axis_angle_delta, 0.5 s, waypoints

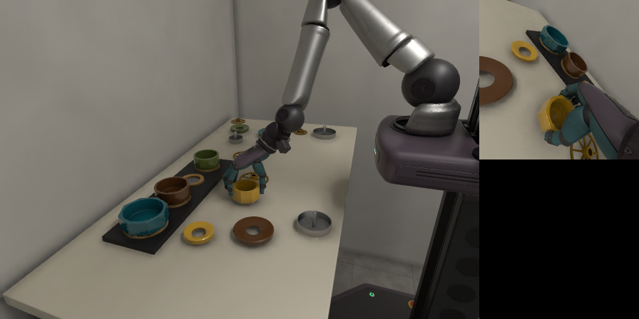R 479 127 34, 3 1 -100, 92 39 4, 71, tips 16 5 125, 21 91 125, 4 91 125, -13 86 122, -27 84 111. Base. Camera 191 835 490, 36 -83 -42, -93 -38 -5

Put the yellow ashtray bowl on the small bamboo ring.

position: 0.0 0.0 2.5; gripper: 5.6; thumb: 0.0 2.3 -0.2; index: 0.0 -1.4 0.0; middle: 0.0 -0.7 -0.1; ring: 0.0 -0.3 0.0; little: -0.1 0.4 -0.1
base: 0.0 0.0 0.0
